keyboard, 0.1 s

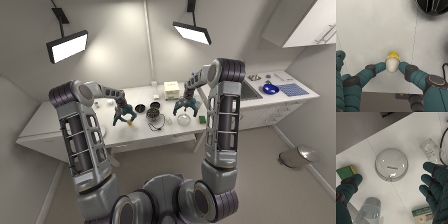R 175 903 705, 0 100 0, -97 0 26, 169, tips 0 -100 232, 37 96 235, 0 97 235, -37 96 235. L -408 953 653, -5 100 -1, 98 6 17, 32, tips 0 33 232, 37 -135 228, 0 -28 234, -37 -135 228. Camera 1042, 0 78 62, 100 0 0

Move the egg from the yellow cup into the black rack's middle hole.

L> r2 x15 index 0 3 1 ring 0 3 1
